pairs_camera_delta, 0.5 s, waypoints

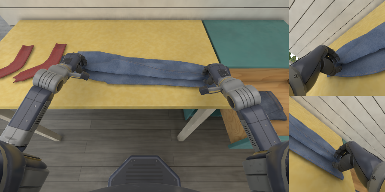R 287 -90 621, 0 8 100, 1 -100 8, 19, tips 15 29 125, 21 62 125, 4 63 125, -13 63 122, -28 65 109. L -300 -145 655, 0 8 100, 0 100 -8, 19, tips 15 -29 124, 21 -63 125, 4 -63 125, -12 -64 121, -28 -65 109. Base. Head 0 58. Camera 1313, 0 -53 -85

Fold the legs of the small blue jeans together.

R: position x=+0 y=+31 z=-14 rotation rx=-14.3 ry=+0.0 rz=+0.1 grip=+5 thumb thumb_x=+0 thumb_y=-3 thumb_z=-1 index index_x=+0 index_y=+5 index_z=+0 middle middle_x=+0 middle_y=+4 middle_z=+0 ring ring_x=+0 ring_y=+4 ring_z=+0 little little_x=+0 little_y=+5 little_z=+0 | L: position x=+0 y=+31 z=-14 rotation rx=-14.3 ry=-0.1 rz=-0.1 grip=+5 thumb thumb_x=+0 thumb_y=+2 thumb_z=+0 index index_x=+0 index_y=-4 index_z=+1 middle middle_x=+0 middle_y=-4 middle_z=+0 ring ring_x=+0 ring_y=-4 ring_z=+0 little little_x=+0 little_y=-4 little_z=+0 | base forward=+0 left=+0 turn_left=+0.0 | head pan=-0.1 tilt=+0.0
